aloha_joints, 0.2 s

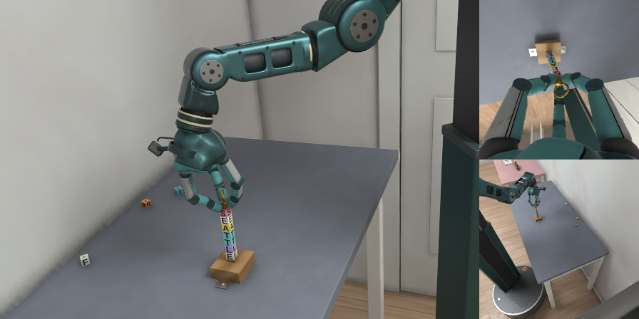R joints -101 38 53 7 -67 164, -17 501 158, 11 -23 -97, 41 -87 26, 12, tips 0 -14 153, 12 7 153, -13 8 152. Torso joints 839. Camera -872 530 644, 90 -7 -43, -14 -98 -12
[-1.758, 0.667, 0.933, 0.117, -1.178, 2.863, 0.08, 0.000, -0.014, 0.153, 0.012, 0.007, 0.153, -0.013, 0.008, 0.152, 0.839]

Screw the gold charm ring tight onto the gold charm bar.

[-1.753, 0.671, 0.925, 0.257, -1.238, 2.498, 0.10, 0.000, -0.015, 0.152, 0.013, 0.007, 0.152, -0.014, 0.008, 0.152, 0.839]
